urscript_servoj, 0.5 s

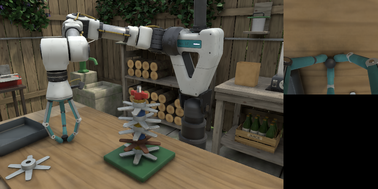R joints 109 36 -109 105 99 -77 1, 604 -133 23, 0 0 -100, 44 90 0, 16, tips 0 -15 198, 12 7 198, -12 7 198. Torso joints 291. Base. Camera 873 512 376, -67 -68 -29, -71 70 -1
servoj([1.9095, 0.6300, -1.9093, 1.8248, 1.7196, -1.3461, 0.0257])
rq_move(232)
set_thumb([0.000, -0.015, 0.198])
set_index([0.012, 0.007, 0.198])
set_middle([-0.012, 0.007, 0.198])
set_torso([0.291])
set_base([0.000, 0.000, 0.0000])

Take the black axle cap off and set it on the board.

servoj([1.9238, 0.6305, -1.8969, 1.8232, 1.7365, -1.3654, 0.0223])
rq_move(191)
set_thumb([0.000, -0.032, 0.199])
set_index([0.027, 0.016, 0.199])
set_middle([-0.027, 0.016, 0.199])
set_base([0.000, 0.000, 0.0001])
